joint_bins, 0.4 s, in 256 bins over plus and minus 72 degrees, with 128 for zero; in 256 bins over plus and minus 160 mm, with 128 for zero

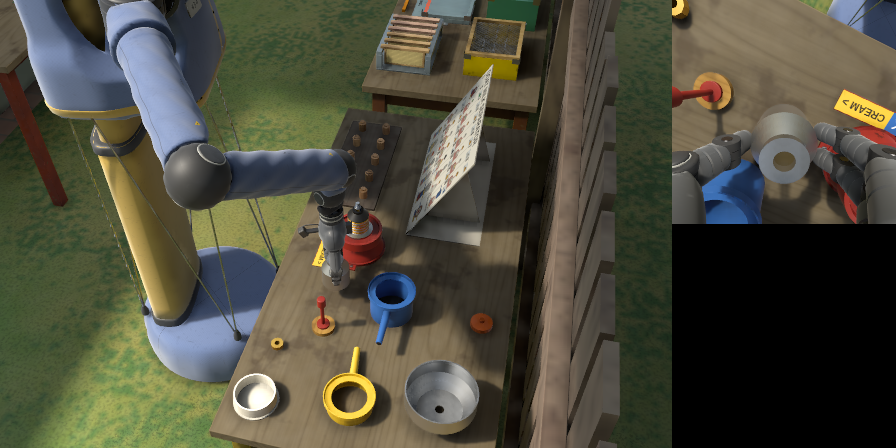R joints 85 66 -122 119 -58 -19 38, 524 -428 92, 0 0 -100, -17 98 0, 65, tips 0 -46 176, 15 42 178, -15 43 178. Torso joints 880. Base. Camera 698 -1681 1507, -9 70 -71, 100 9 -4

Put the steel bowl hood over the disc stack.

140 126 133 138 113 135 143 85 128 129 128 128 127 128 128 127 128 129 128 128 128
